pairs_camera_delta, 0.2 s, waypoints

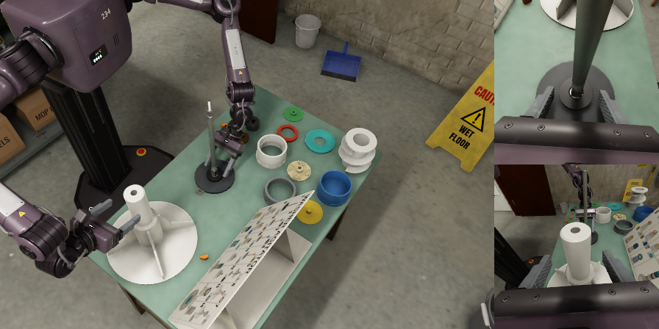R -323 122 1055, 42 -40 81, 88 40 -26, 81. L -106 13 1432, -41 88 23, -83 -47 31, 70. Base. Camera 1915, 2 -58 -82

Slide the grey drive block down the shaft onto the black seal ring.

R: position x=+0 y=+0 z=+0 | L: position x=+15 y=-33 z=-6 rotation rx=+0.1 ry=-0.6 rz=-0.8 grip=-3 | base forward=+0 left=+0 turn_left=+0.0
